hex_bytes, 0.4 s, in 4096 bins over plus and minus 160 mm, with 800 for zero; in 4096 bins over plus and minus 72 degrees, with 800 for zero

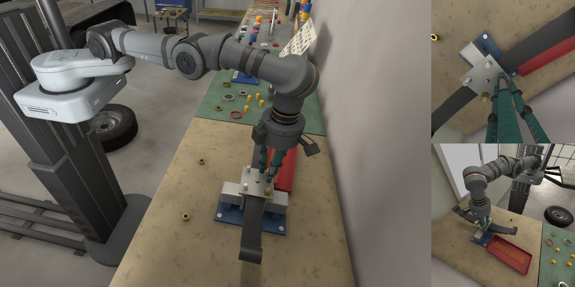R 163 511 433, 0 100 0, 13 0 99, 28. Base. Camera 669, 1 68 73, 100 -2 0

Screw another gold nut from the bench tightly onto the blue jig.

7FB80580280380A37AC74800800800
